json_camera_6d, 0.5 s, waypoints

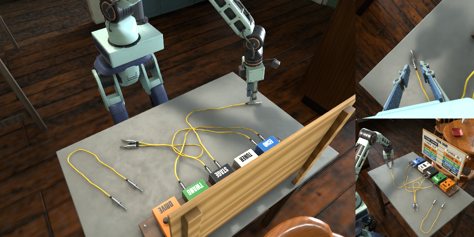R 318 -98 1034, 19 64 75, 9 75 -66, 34. Base. Camera 769, -2 -66 -75
{"arm": {"position": [0.318, -0.098, 1.034], "rotation": [0.978, -0.190, -0.088, 0.085, 0.746, -0.660], "gripper": 0.034}, "base": [0.000, 0.000, 0.000]}

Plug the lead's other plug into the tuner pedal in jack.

{"arm": {"position": [0.319, -0.078, 1.057], "rotation": [0.977, -0.196, -0.083, 0.094, 0.746, -0.660], "gripper": 0.034}, "base": [0.000, 0.000, 0.000]}
